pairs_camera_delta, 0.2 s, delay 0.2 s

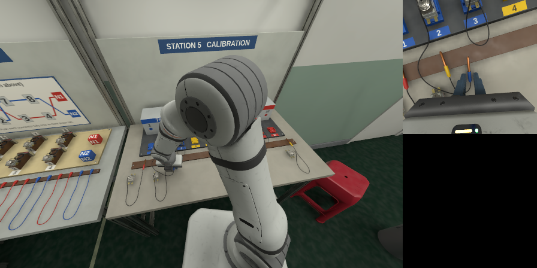R -142 169 692, 0 49 87, 100 2 -1, 17. Base. Head 5 46. Camera 637, 0 -69 -72

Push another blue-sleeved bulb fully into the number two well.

position x=+0 y=+4 z=+4 rotation rx=+0.0 ry=-0.1 rz=+0.0 grip=-17 | base forward=+0 left=+0 turn_left=+0.0
